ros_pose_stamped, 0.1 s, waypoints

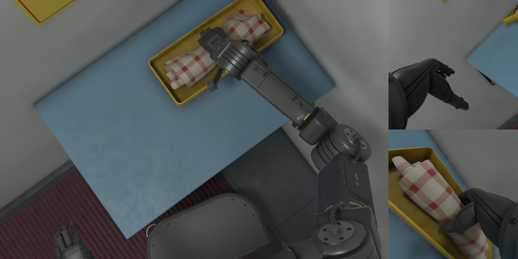R 565 -222 31, -5 -15 -99, 95 29 -9, 51, tips 16 9 105, 17 74 106, 3 73 106, -10 73 103, -23 72 92. L 268 253 91, 45 8 -89, -89 -8 -46, 74, tips 13 5 105, 17 -80 107, 3 -83 105, -11 -83 102, -23 -82 89. Base. Camera 257 -40 1296, 12 -4 -99, -40 -92 -1
right_pose: {position: {x: 0.5647, y: -0.2215, z: 0.0312}, orientation: {x: 0.589, y: 0.804, z: -0.076, w: 0.027}}
right_gripper: {position: 0.0511}
right_thumb: {thumb_x: 0.0159, thumb_y: 0.0094, thumb_z: 0.1052}
right_index: {index_x: 0.0175, index_y: 0.0736, index_z: 0.1058}
right_middle: {middle_x: 0.0029, middle_y: 0.0727, middle_z: 0.1057}
right_ring: {ring_x: -0.0102, ring_y: 0.0734, ring_z: 0.1029}
right_little: {little_x: -0.0231, little_y: 0.0723, little_z: 0.0916}
left_pose: {position: {x: 0.2679, y: 0.2526, z: 0.0907}, orientation: {x: -0.720, y: 0.653, z: -0.145, w: 0.187}}
left_gripper: {position: 0.0741}
left_thumb: {thumb_x: 0.0127, thumb_y: 0.0050, thumb_z: 0.1047}
left_index: {index_x: 0.0175, index_y: -0.0802, index_z: 0.1068}
left_middle: {middle_x: 0.0033, middle_y: -0.0831, middle_z: 0.1055}
left_ring: {ring_x: -0.0108, ring_y: -0.0833, ring_z: 0.1024}
left_little: {little_x: -0.0232, little_y: -0.0821, little_z: 0.0888}
base: {forward: 0.0000, left: 0.0000, turn_left: 0.000}

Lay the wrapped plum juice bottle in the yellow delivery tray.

right_pose: {position: {x: 0.5645, y: -0.2214, z: 0.0323}, orientation: {x: 0.590, y: 0.804, z: -0.072, w: 0.032}}
right_gripper: {position: 0.0770}
right_thumb: {thumb_x: 0.0122, thumb_y: -0.0055, thumb_z: 0.1045}
right_index: {index_x: 0.0174, index_y: 0.0841, index_z: 0.1057}
right_middle: {middle_x: 0.0035, middle_y: 0.0844, middle_z: 0.1057}
right_ring: {ring_x: -0.0101, ring_y: 0.0840, ring_z: 0.1021}
right_little: {little_x: -0.0232, little_y: 0.0836, little_z: 0.0881}
left_pose: {position: {x: 0.2677, y: 0.2527, z: 0.0908}, orientation: {x: -0.720, y: 0.652, z: -0.145, w: 0.187}}
left_gripper: {position: 0.0737}
left_thumb: {thumb_x: 0.0126, thumb_y: 0.0046, thumb_z: 0.1044}
left_index: {index_x: 0.0173, index_y: -0.0830, index_z: 0.1056}
left_middle: {middle_x: 0.0035, middle_y: -0.0830, middle_z: 0.1052}
left_ring: {ring_x: -0.0118, ring_y: -0.0819, ring_z: 0.1031}
left_little: {little_x: -0.0235, little_y: -0.0824, little_z: 0.0888}
base: {forward: 0.0001, left: -0.0001, turn_left: 0.000}
